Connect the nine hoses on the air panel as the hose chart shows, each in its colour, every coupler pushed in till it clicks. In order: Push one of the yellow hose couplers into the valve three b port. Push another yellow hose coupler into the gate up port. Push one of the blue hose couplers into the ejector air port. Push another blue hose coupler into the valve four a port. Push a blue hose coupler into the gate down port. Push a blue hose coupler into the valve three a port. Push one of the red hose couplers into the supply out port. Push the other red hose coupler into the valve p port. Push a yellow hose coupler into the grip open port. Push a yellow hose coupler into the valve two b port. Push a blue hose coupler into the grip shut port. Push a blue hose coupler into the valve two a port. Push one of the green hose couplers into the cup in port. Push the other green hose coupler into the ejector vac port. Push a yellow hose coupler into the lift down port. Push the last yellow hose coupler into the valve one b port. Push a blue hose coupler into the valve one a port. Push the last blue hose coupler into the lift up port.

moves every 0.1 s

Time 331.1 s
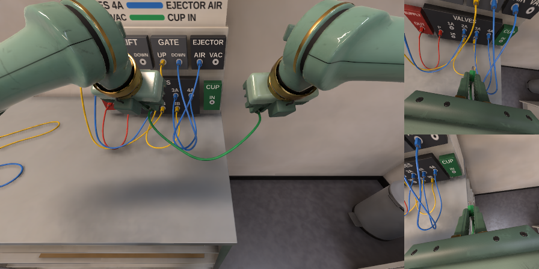C546 R533564331495582557600500509012e607526286 L473564333507582557599500489012e401543296 E500546

R516500514 L540495521500497500500
R516500514 L544495524501497500500e548496519
R517500515 L546494524501497500500e551499516
R519500517 L547495524501497499500
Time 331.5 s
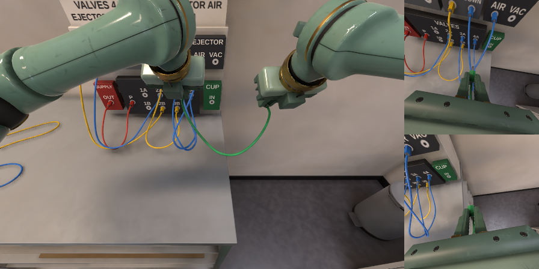C546 R540565338495582557600500509012e611529283 L491563342503582557600501494012e421540304 E500546

R520500518500501500500 L547498524501497499500
R520500518 L544504525501497499500
R519500517 L531520525501498500500
R517500515 L517537524
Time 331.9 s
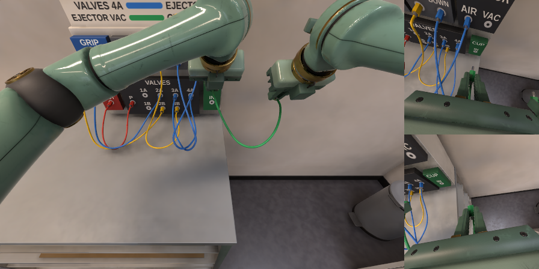C546 R549565346495582557600500508012e614532281 L509566353500583556600501498012e441542306 E500546

R515500514 L507544525501500499500
R514500513 L502545526
R514499512 L500544526
R513499511501501500500 L499540525
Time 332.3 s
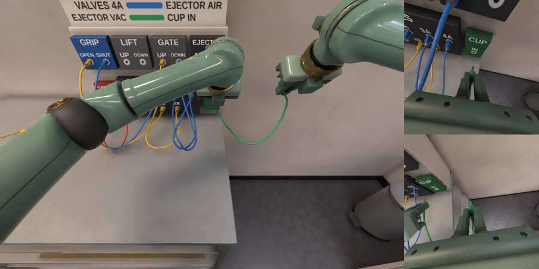C546 R555565352495582557600500508012e616534279 L511586365500583557600500499012e446554304 E500546

R511500510 L499533524
R510500509 L499527523
R509499507 L499520520
R508499506 L499514518
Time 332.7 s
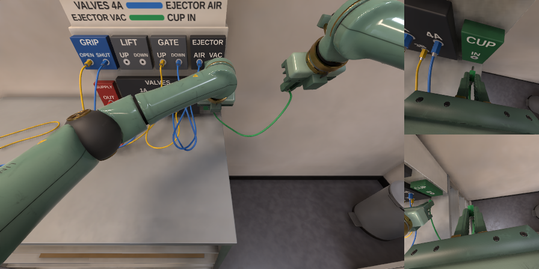C546 R560566356496582557600500508012e617536279 L511599375500582557600500499012e451558303 E500546

L499507511
hold
hold
hold
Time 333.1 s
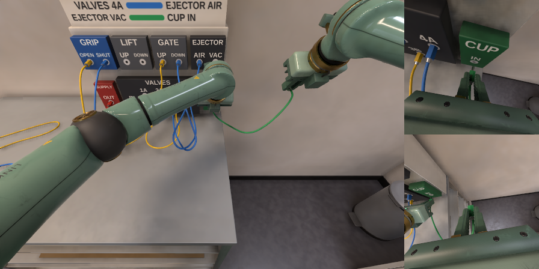C546 R561566357496582557600500507012e617536279 L511601378501582557600500498012e453559302 E500546

hold
hold
L500499499
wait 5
L500499501502500500500
L500499503505500500500
